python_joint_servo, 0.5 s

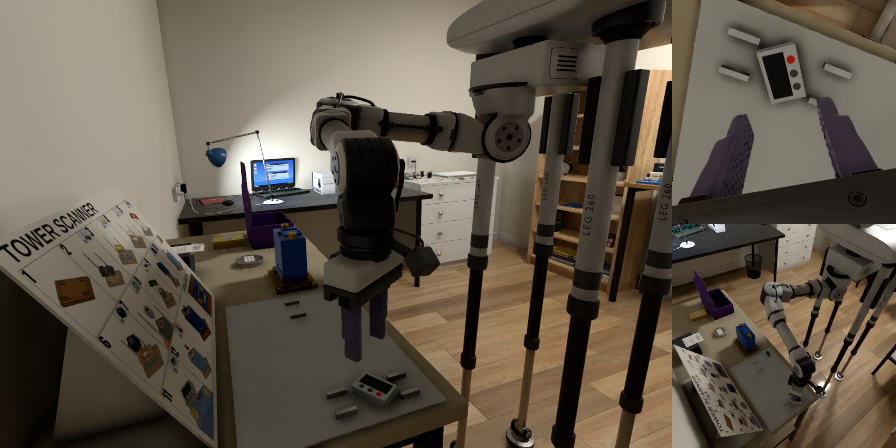R joints 20 98 -100 101 -84 80 138, 689 246 903, 0 -2 -100, 85 52 -1, 48. Torso joints 668. Base. Camera 862 607 1160, -34 -91 -24, -93 36 -3
arm.servo_j([0.352, 1.712, -1.747, 1.756, -1.467, 1.391, 2.403])
arm.gripper.move(0.048)
torso.move(0.668)
base.move(0.000, 0.000, 0.000)

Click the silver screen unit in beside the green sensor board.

arm.servo_j([0.348, 1.699, -1.760, 1.757, -1.487, 1.371, 2.407])
